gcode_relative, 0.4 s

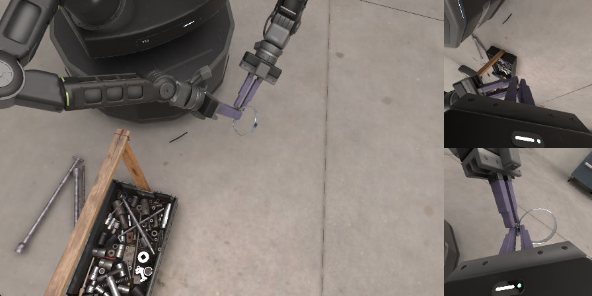R 447 58 260, 35 71 -61, 87 0 50, 13. L 433 85 265, 35 -71 -61, 75 60 -27, 9. Camera 794 -324 1178, -27 29 -92, 54 84 11

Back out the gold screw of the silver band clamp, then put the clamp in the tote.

T1 G91 G1 X0.0 Y0.0 Z0.0 A0.0 B0.0 C0.0 S0.0
T2 G91 G1 X-0.4 Y-0.3 Z0.2 A-1.9 B4.3 C3.4 S0.0
